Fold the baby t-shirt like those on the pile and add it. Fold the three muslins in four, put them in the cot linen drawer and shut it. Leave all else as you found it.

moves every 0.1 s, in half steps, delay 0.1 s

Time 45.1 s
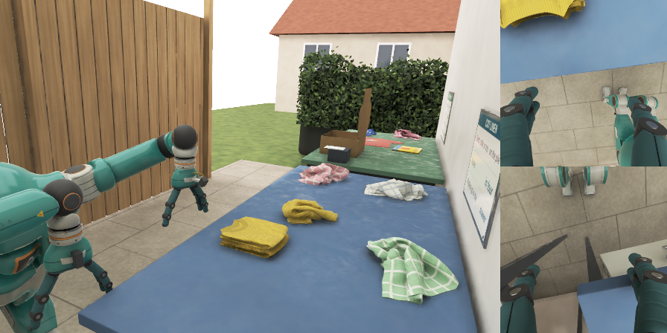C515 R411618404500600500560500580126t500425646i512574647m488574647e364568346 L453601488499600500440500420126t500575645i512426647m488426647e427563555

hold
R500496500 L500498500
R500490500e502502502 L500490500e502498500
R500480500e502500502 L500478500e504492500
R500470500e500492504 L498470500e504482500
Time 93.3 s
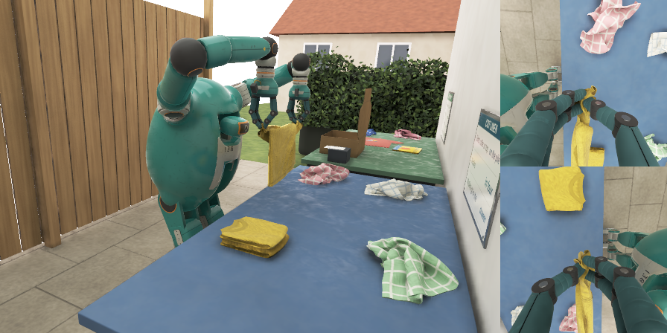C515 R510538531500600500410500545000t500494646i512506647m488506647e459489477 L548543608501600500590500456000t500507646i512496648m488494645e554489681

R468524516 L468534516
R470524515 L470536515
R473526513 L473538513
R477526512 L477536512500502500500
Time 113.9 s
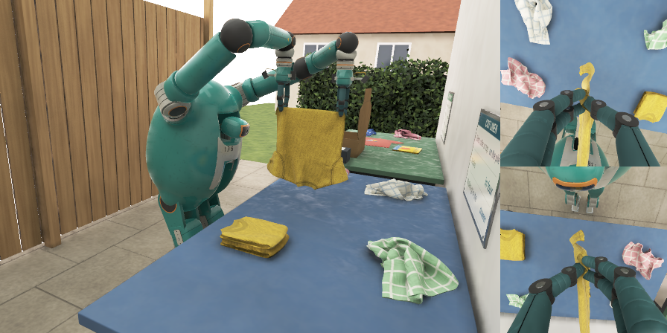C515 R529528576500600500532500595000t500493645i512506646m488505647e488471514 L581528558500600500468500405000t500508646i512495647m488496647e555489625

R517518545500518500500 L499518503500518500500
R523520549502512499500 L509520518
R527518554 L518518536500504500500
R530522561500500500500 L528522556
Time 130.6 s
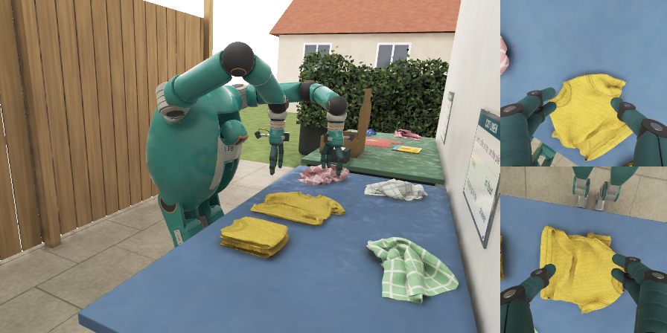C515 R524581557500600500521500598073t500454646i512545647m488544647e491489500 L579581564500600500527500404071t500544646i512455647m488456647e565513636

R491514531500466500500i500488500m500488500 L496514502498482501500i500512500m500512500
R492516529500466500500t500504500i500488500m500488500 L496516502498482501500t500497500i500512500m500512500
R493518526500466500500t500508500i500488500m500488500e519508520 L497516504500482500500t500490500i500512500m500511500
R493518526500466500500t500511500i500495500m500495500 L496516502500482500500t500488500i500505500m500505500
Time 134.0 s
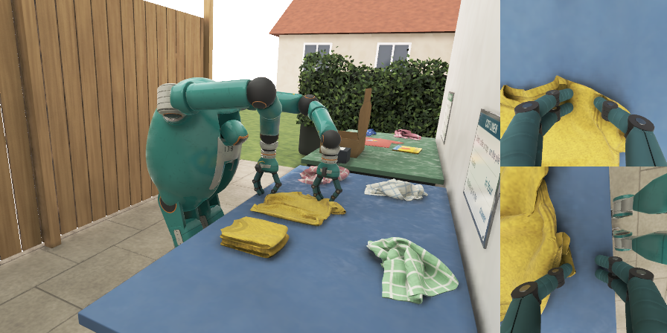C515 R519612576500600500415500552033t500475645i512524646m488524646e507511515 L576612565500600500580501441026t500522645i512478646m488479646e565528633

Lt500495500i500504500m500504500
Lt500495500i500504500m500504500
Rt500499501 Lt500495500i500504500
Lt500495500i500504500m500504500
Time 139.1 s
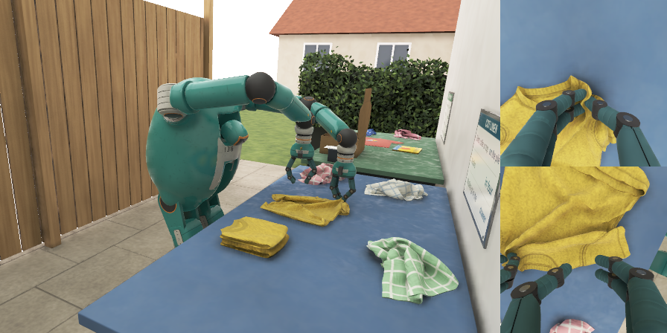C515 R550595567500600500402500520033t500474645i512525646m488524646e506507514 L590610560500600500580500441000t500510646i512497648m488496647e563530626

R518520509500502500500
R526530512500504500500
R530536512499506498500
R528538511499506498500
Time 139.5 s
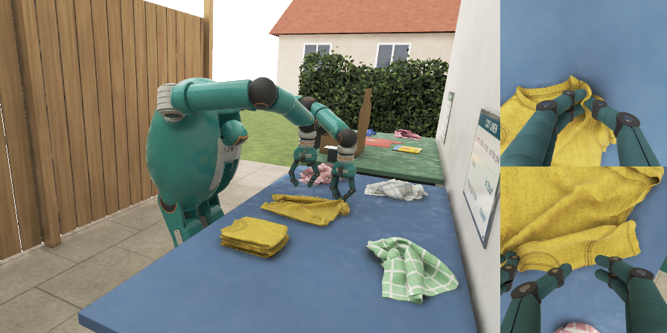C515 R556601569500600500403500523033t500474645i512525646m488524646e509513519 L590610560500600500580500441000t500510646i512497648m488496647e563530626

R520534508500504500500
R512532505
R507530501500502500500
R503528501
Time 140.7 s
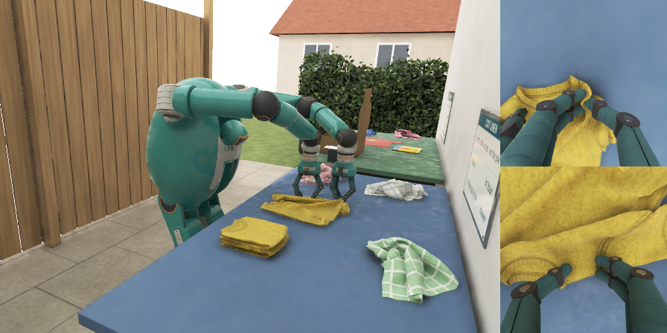C515 R559613571500600500403500526033t500474645i512524646m488524646e511521523 L590610560500600500580500441000t500510646i512497648m488496647e563530626

hold
Rt500505500i500496500m500495500 L498500501
L496500502
Rt500505500i500496500 L495500503
Rt500505500i500496500m500495500 L495500503
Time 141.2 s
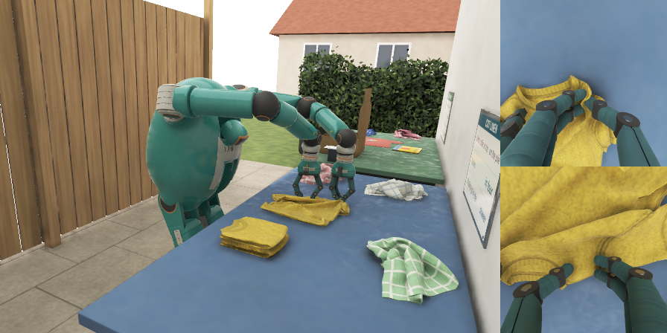C515 R559613571500600500403500526026t500478645i512522646m488521646e511521524 L589610560500600500580500441000t500510646i512497648m488496646e563530626

Rt500505500i500496500 L495500503
Rt500505500i500496500m500495500 L495500503
Rt500505500i500496500m500495500 L495500503
Rt500505500i500496500m500495500 L495500503
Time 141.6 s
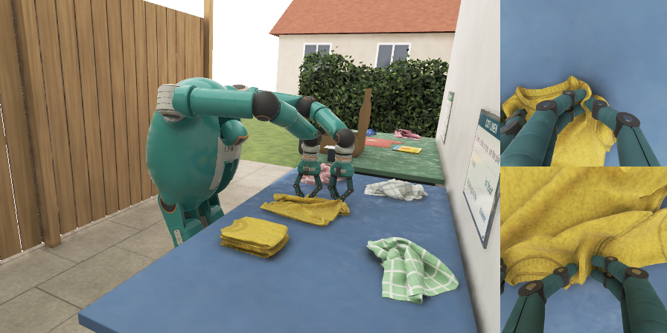C515 R559613571500600500403500526018t500483645i512518646m488517646e511521524 L588610561500600500580500441000t500510646i512497648m488496646e563529627

Rt500505500i500496500m500495500 L495500503
Rt500505500i500496500m500495500 L495500503
Rt500505500i500496500m500495500
Rt500505500i500496500m500495500
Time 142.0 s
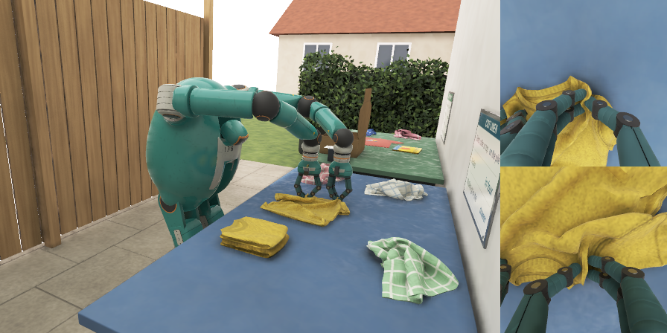C515 R559613571500600500403500525007t500488645i512514646m488511647e511521524 L587610561500600500580500441000t500510646i512497648m488496646e564529628

Rt500505500i500496500m500495500
Rt500505500i500496500m500495500
Rt500501499i500495500m500494499
Ri500495500m500493499
Ri500494500m500497499
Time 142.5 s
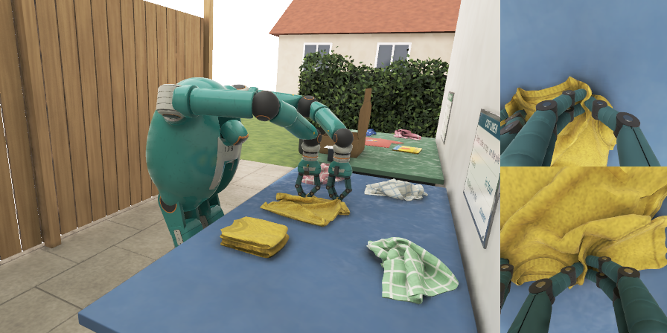C515 R559612571500600500403500525001t500491646i512510647m488508648e511521523 L587610561500600500580500441000t500510646i512497648m488496646e564529628

Ri500493499
Rt500502499i500493499
R501500497i500493499 L500496500
R496484497t500507497i500494497m500493497 L496482496
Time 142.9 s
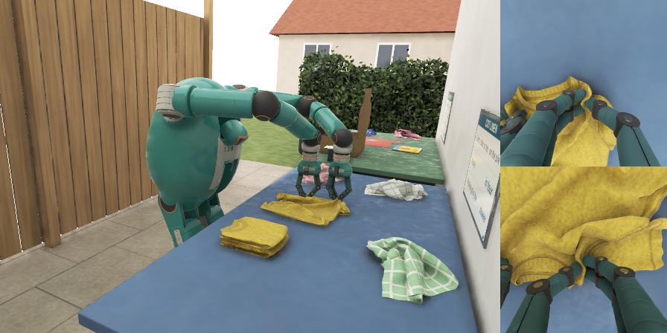C515 R559612571500600500403500526001t500489646i512506647m488507648e511521523 L587610561500600500580500441000t500510646i512497648m488496646e564529628

R492462497500502500500t500517492i500488494m500486494 L492464493
R487436496500504500500t500525487i500482490m500480490 L485444487500498500500
R483420493500506500500t500526485i500481489m500479489e486440476 L479432486500496500500
R479414490500506500500e483436475 L478426482500496500500
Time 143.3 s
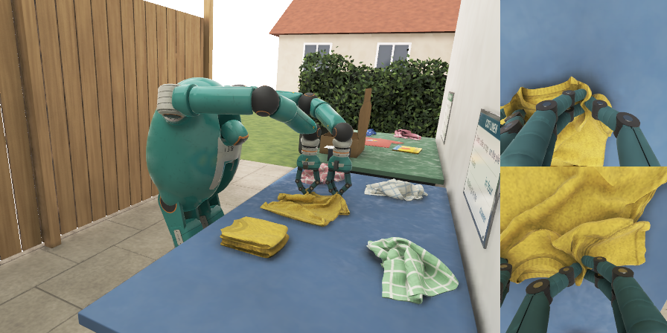C515 R557605570500600500404500527000t500490646i512505647m488506647e510516521 L585602560500600500581500441000t500510646i512497648m488496646e564525628

R479416490500506500500t500525486e479442477 L478426482
R479416490i500482490e478446478 L478424482500498500500
R479416488501504502500e476448479 L477422480500498500500
R478420487e475452477 L477426480
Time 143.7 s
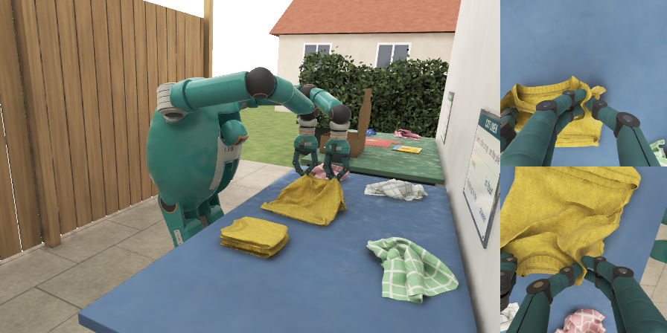C515 R553583567501600500405501531000t500490646i512504647m488506647e504500514 L580583555500600500582500443000t500510646i512497648m488496646e563513627

R479418484e473452478 L476422479
R476420483e471456479 L476422479
R476420483e468456480 L476420479500498500500
R477418480e466458481 L475420477
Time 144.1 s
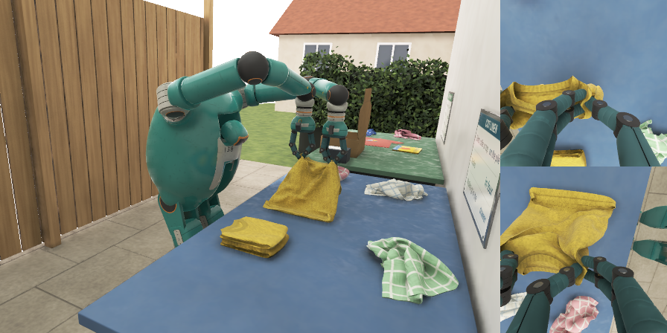C515 R548568564500600500405500532000t500490646i512504647m488506647e499492510 L575569551500600500582500443000t500510646i512497648m488496646e561506624

R476420479e466460481 L474422475
R476422479e466462481 L474424475
R475422477e464464482 L474422475
R474420475 L474420475
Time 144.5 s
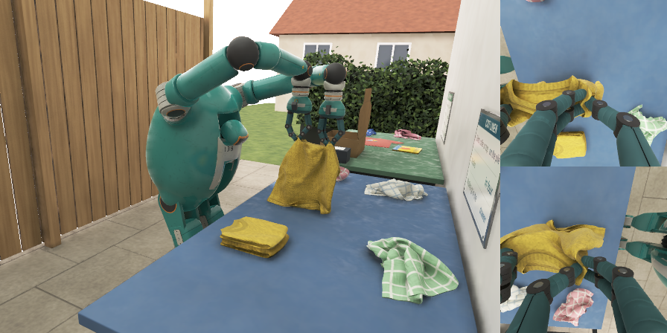C515 R543550560500600500405500532000t500490646i512504647m488506647e492483506 L569551546500600500582500443000t500510646i512497648m488496646e556498619

R471420474 L473416473
R470424472 L470420472
R475428472e462472486 L473424473
R479442477e470474495 L479438477
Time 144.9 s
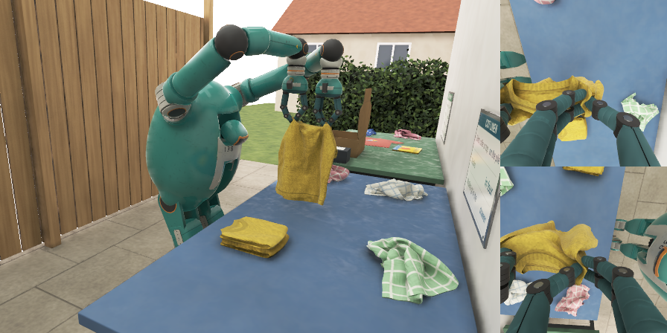C515 R536530553500600500405500532000t500490646i512504647m488506647e481474501 L563531540500600500582500443000t500510646i512497648m488496646e546488609

R486460485 L486456485
R494480492 L493478495
R499494498
L502502499
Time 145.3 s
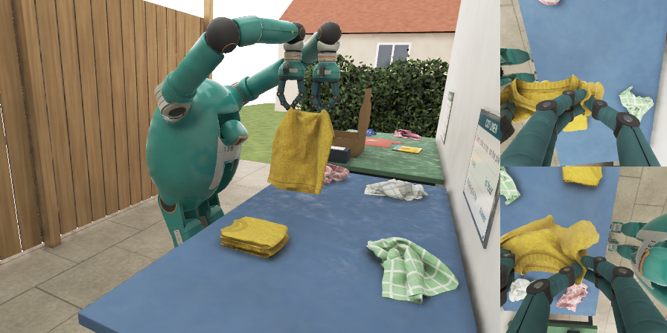C515 R534523550500600500405500532000t500490646i512504647m488506647e478472500 L560523537500600500582500443000t500510646i512497648m488496646e542485606

hold
hold
hold
hold
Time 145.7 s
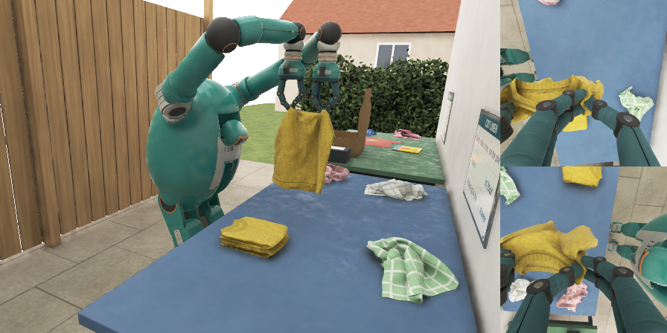C515 R534523550500600500405500532000t500490646i512504647m488506647e479472500 L560523537500600500582500443000t500510646i512497648m488496646e542485606

hold
hold
hold
hold
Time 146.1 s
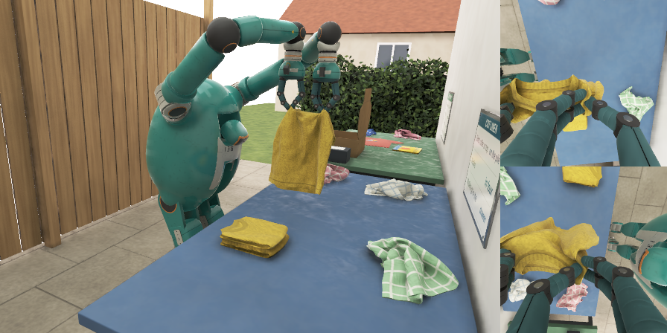C515 R534523550500600500405500532000t500490646i512504647m488506647e479472500 L560523537500600500582500443000t500510646i512497648m488496646e542485606

hold
hold
hold
hold
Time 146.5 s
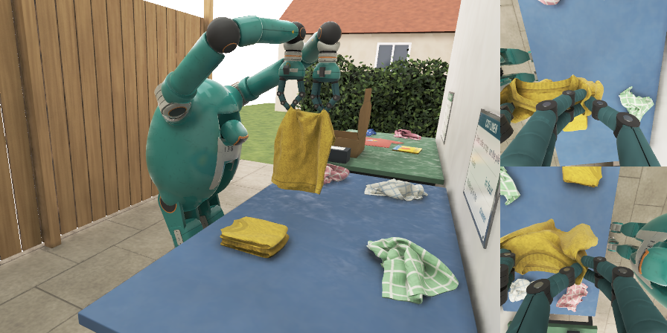C515 R534523550500600500405500532000t500490646i512504647m488506647e479472500 L560523537500600500582500443000t500510646i512497648m488496646e542485606

hold
hold
hold
hold
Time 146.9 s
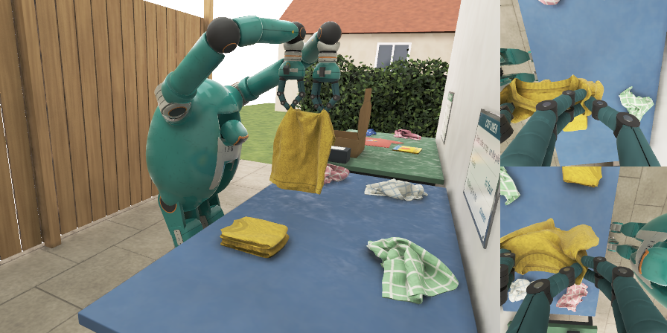C515 R534523550500600500405500532000t500490646i512504647m488506647e479472500 L560523537500600500582500443000t500510646i512497648m488496646e542485606

hold
hold
hold
hold
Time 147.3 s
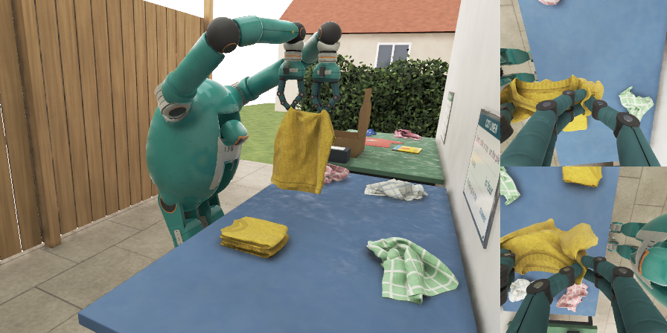C515 R534523550500600500405500532000t500490646i512504647m488506647e479472500 L560523537500600500582500443000t500510646i512497648m488496646e542485606

hold
hold
hold
hold
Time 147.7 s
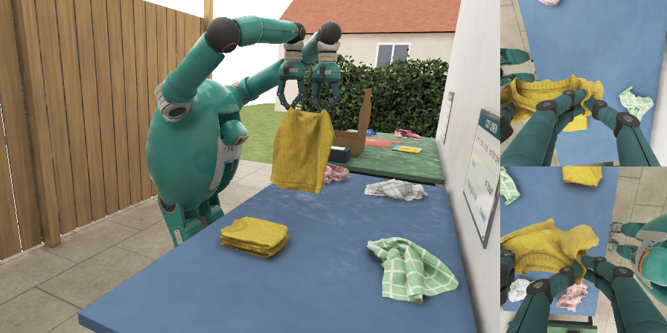C515 R534523550500600500405500532000t500490646i512504647m488506647e479472500 L560523537500600500582500443000t500510646i512497648m488496646e542485606

hold
hold
hold
hold
R493506481 L493504481
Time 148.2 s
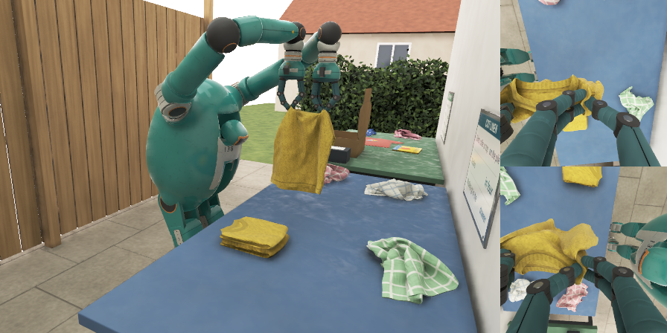C515 R534523550500600500405500532000t500490646i512504647m488506647e479472500 L560523537500600500582500443000t500510646i512497648m488496646e542485606

R487512462 L487510462
R484524450 L485520452
R486532453 L486530453
R495540476e487514478 L493538477
